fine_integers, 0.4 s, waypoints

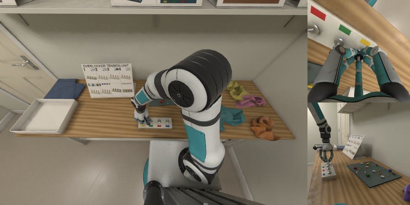R 345 290 60, 0 0 -100, 34 94 0, 23, tips 0 -20 146, 18 -6 146, 12 16 146, -11 16 146, -19 -6 146. Camera 13 192 782, 57 2 -82, 5 -100 0
34474,29038,6026,-5468,-30925,-12,2346,0,-2008,14574,1821,-602,14629,1172,1590,14589,-1144,1562,14601,-1853,-616,14564

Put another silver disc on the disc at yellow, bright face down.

34537,29017,4731,-5466,-30923,-24,2055,0,-1890,14473,1622,-602,14529,1079,1477,14538,-1060,1441,14527,-1703,-567,14514
